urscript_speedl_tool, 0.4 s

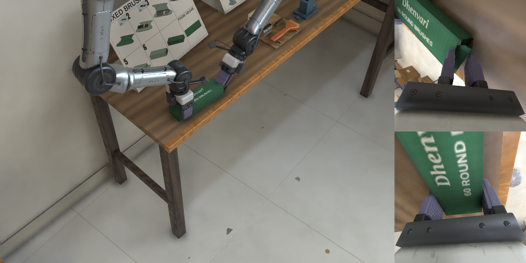R -103 1354 1197, -1 100 -1, 63 0 -77, 62. L 51 1341 1322, -50 76 -41, 41 62 67, 20. Base. Camera 1378, -2 78 63, 100 3 0

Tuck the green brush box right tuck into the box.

speedl(in_tool([0.000, 0.000, 0.000, 0.00, 0.00, 0.00]), a=5) # right
rq_move(114) # right
speedl(in_tool([0.000, -0.004, -0.001, 0.02, 0.00, 0.00]), a=5) # left
rq_move(202) # left
set_base([0.000, 0.000, 0.000])
